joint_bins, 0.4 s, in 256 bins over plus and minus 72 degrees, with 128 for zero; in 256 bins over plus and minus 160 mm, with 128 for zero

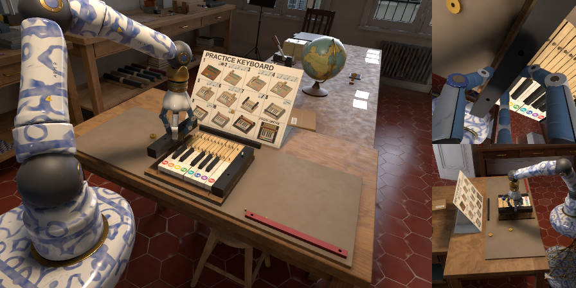R joints -49 37 -67 106 38 67 58, 481 6 105, -5 4 -100, 0 -100 -4, 45, tips 0 -25 148, 28 17 146, -28 18 147. Torso joints 494. Base. Camera -170 -461 585, 75 37 -55, 47 -88 5

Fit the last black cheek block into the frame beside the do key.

129 129 130 129 130 126 127 53 128 128 128 128 128 128 128 128 128 128 128 128 128
